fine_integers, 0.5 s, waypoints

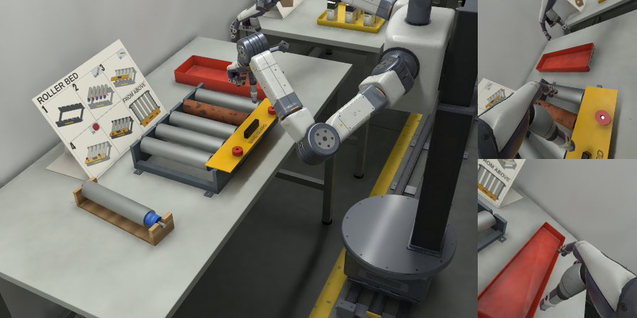R 625 17 181, 0 0 -100, 100 0 0, 96, tips 15 -12 123, 23 106 124, 6 106 125, -10 40 66, -21 39 60. L 487 341 172, 0 0 -100, -70 71 0, 96, tips 15 12 123, 23 -106 124, 6 -106 125, -10 -40 66, -21 -39 60. Base. Camera -139 1685 1032, 36 -71 -60, -91 -41 -5
62517,1653,18126,-22196,-22192,-17,9600,1504,-1230,12298,2321,10553,12429,608,10630,12534,-1013,4037,6615,-2109,3870,5994,48744,34110,17235,-11876,29072,24,9600,1507,1227,12299,2321,-10558,12427,591,-10619,12530,-972,-4043,6643,-2095,-3873,5997,0,0,0

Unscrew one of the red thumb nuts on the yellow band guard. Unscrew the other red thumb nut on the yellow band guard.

62464,1833,18144,-22215,-22212,12,9600,1492,-1200,12307,2262,10562,12425,543,10631,12533,-1020,4067,6597,-2137,3894,6058,48705,34294,17195,-11879,29079,-18,9600,1502,1200,12308,2261,-10566,12423,547,-10620,12530,-976,-4054,6621,-2139,-3893,6057,353,4531,2562
